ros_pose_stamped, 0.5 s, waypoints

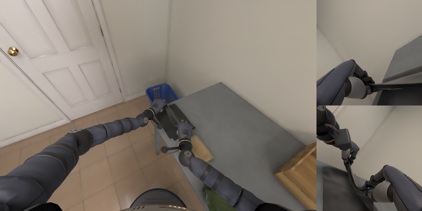R 511 -127 69, 67 -5 -74, 74 -6 67, 0, tips 15 40 126, 24 53 126, 4 53 127, -13 47 122, -28 49 110. L 658 -47 69, 54 -41 -74, -59 44 -68, 0, tips 14 -39 125, 20 -51 126, 4 -50 126, -12 -47 122, -28 -49 109. Base. Head 0 50. Camera 127 0 712, 64 0 -77, 0 -100 0
right_pose: {position: {x: 0.5106, y: -0.1268, z: 0.0694}, orientation: {x: 0.684, y: 0.634, z: 0.245, w: 0.265}}
right_gripper: {position: 0.0000}
right_thumb: {thumb_x: 0.0146, thumb_y: 0.0395, thumb_z: 0.1260}
right_index: {index_x: 0.0243, index_y: 0.0528, index_z: 0.1265}
right_middle: {middle_x: 0.0038, middle_y: 0.0529, middle_z: 0.1270}
right_ring: {ring_x: -0.0129, ring_y: 0.0471, ring_z: 0.1218}
right_little: {little_x: -0.0280, little_y: 0.0490, little_z: 0.1096}
left_pose: {position: {x: 0.6583, y: -0.0474, z: 0.0694}, orientation: {x: -0.419, y: 0.832, z: -0.325, w: 0.161}}
left_gripper: {position: 0.0000}
left_thumb: {thumb_x: 0.0136, thumb_y: -0.0386, thumb_z: 0.1254}
left_index: {index_x: 0.0200, index_y: -0.0514, index_z: 0.1258}
left_middle: {middle_x: 0.0038, middle_y: -0.0500, middle_z: 0.1259}
left_ring: {ring_x: -0.0123, ring_y: -0.0469, ring_z: 0.1219}
left_little: {little_x: -0.0280, little_y: -0.0494, little_z: 0.1094}
base: {forward: 0.0000, left: 0.0000, turn_left: 0.000}
head: {pan: 0.001, tilt: 0.873}

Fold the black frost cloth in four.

right_pose: {position: {x: 0.4972, y: -0.1042, z: 0.0474}, orientation: {x: 0.682, y: 0.631, z: 0.251, w: 0.271}}
right_thumb: {thumb_x: 0.0168, thumb_y: 0.0662, thumb_z: 0.1154}
right_index: {index_x: 0.0201, index_y: 0.0379, index_z: 0.1204}
right_middle: {middle_x: 0.0043, middle_y: 0.0433, middle_z: 0.1218}
right_ring: {ring_x: -0.0129, ring_y: 0.0470, ring_z: 0.1217}
right_little: {little_x: -0.0275, little_y: 0.0494, little_z: 0.1096}
left_pose: {position: {x: 0.6450, y: -0.0247, z: 0.0470}, orientation: {x: -0.417, y: 0.830, z: -0.331, w: 0.165}}
left_thumb: {thumb_x: 0.0174, thumb_y: -0.0635, thumb_z: 0.1156}
left_index: {index_x: 0.0195, index_y: -0.0383, index_z: 0.1211}
left_middle: {middle_x: 0.0044, middle_y: -0.0438, middle_z: 0.1225}
left_ring: {ring_x: -0.0123, ring_y: -0.0476, ring_z: 0.1219}
base: {forward: 0.0001, left: 0.0000, turn_left: 0.000}
